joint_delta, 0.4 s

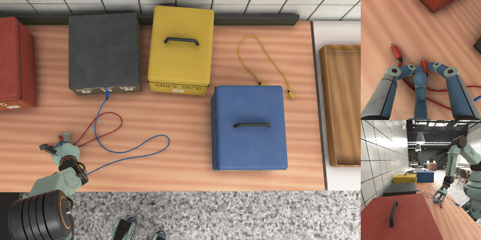R joints -40 43 122 -20 -34 98, 357 415 6, 33 61 -72, 80 -59 -13, 14, tips 0 -3 137, 15 15 148, 18 -11 95. Torso joints 280. Base. Camera 414 -34 1192, 17 6 -98, 41 -91 2

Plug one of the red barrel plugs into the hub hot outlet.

R501498499498507503486t500493499i488487494m500500501 B500500500
